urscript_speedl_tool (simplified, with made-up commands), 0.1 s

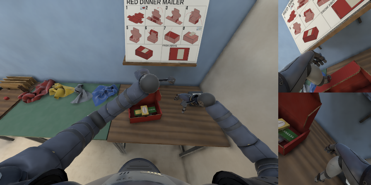R 289 560 371, 0 100 0, -23 0 97, 92, tips 15 -6 124, 21 101 125, 4 100 125, -13 101 121, -28 100 104. L 29 379 421, -5 93 36, 13 37 -92, 45, tips 15 -17 124, 21 -77 125, 4 -77 125, -13 -77 121, -27 -79 109. Base. Head 1 49. Camera 1545, 0 75 66, 100 0 0

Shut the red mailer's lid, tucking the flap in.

right: speedl(in_tool([0.029, 0.009, -0.005, 0.01, 0.14, -0.04]), a=5)
right: rq_move(16)
right: set_thumb([-0.001, 0.022, 0.000])
right: set_index([0.000, -0.020, 0.000])
right: set_middle([0.000, -0.025, 0.000])
right: set_ring([0.000, -0.030, 0.001])
right: set_little([0.000, -0.080, 0.025])
left: speedl(in_tool([0.000, -0.003, 0.015, 0.00, 0.00, 0.00]), a=5)
left: rq_move(136)
left: set_thumb([0.000, 0.000, 0.000])
left: set_index([0.000, 0.000, 0.000])
left: set_middle([0.000, 0.000, 0.000])
left: set_ring([0.000, 0.000, 0.000])
left: set_little([0.000, 0.000, 0.000])
set_base([0.000, 0.000, 0.00])
set_head([0.00, 0.00])
